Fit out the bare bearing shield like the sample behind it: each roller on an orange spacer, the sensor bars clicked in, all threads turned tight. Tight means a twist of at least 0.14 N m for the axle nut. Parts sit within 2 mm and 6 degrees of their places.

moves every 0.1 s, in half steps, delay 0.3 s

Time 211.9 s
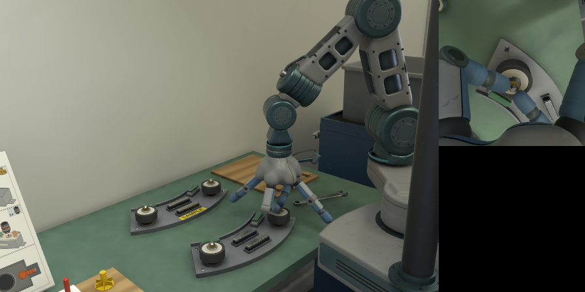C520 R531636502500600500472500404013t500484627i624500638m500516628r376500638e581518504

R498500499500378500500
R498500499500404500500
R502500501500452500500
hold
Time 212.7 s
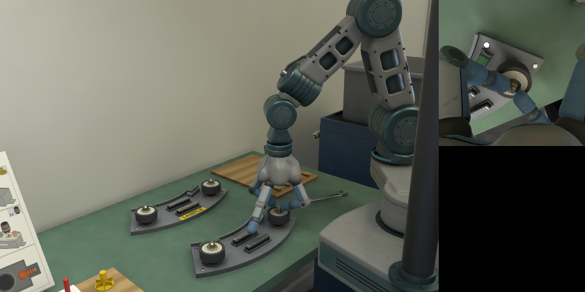C520 R531636502500600500581500441013t500484627i624500638m500516628r376500638e581518504

Rt500505500m500495500
Rt500505500m500501500
Rt500500499m500499499
Rt500501498i497500503m500497497r501500501
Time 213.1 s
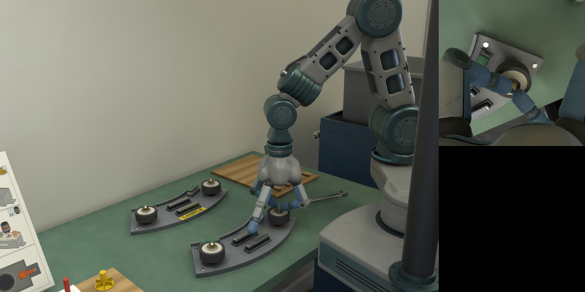C520 R531636502500600500581500441006t500488628i624500638m500513628r376500638e581518504

R500502500500526500500i495500504r504500503
R500500500500574500500i494500505m500497498r505500504
R498500499500610500500i495500504r505500504
R498500499500622500500i493500505r507500505
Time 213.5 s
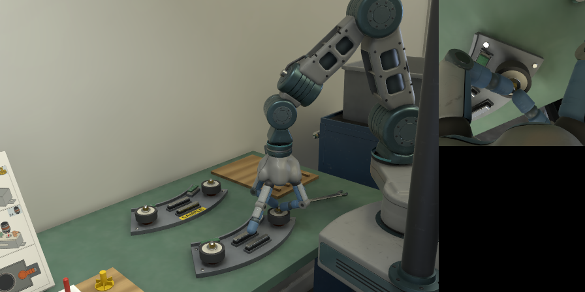C520 R531636502500600500576500435005t500489627i622500640m500513627r377500639e581518504

R497500501500622500500i494500505
R497500501500622500500i495500504r505500504
R497500501500622500500r503500503
R500500500499622502500i499500500r503500502
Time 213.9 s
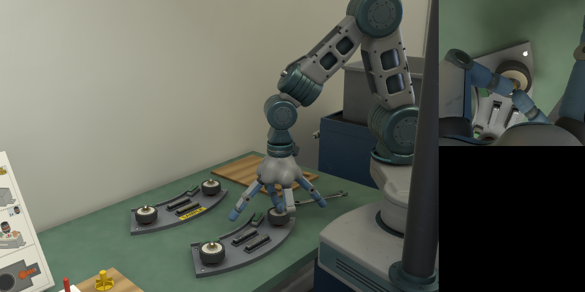C520 R531636502500600500503500400005t500489627i615500646m500513627r385500645e581518504

R500500500499622502500e505506498
R500500500500624500500i499500500r501500500
R498500499498624499500
R498502499497622501500
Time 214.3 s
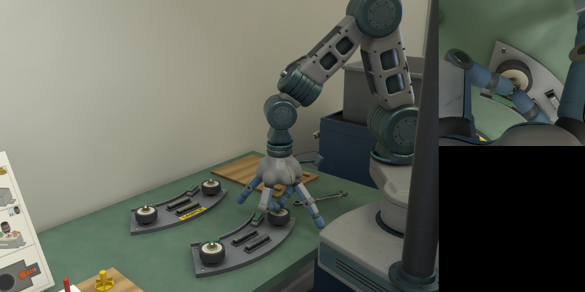C520 R531636502500600501424500435005t500489627i612500647m500513627r388500648e581518503

R498502499499622502500m500499499
R497500501500622500500r500500501
R497500501500622500500m500499500
R496500500499622502500m500498499
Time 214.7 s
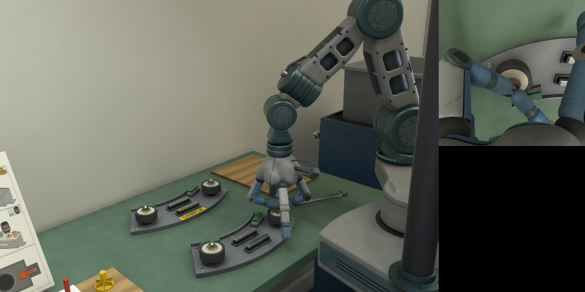C520 R531636502500600500402500520005t500488627i611500648m500512627r388500647e582519503

R496502500499622502500r498500498e505506498
R496502503499622502500r495500496
R498500504500624500500r496500497
R498500504500624500500r501500501
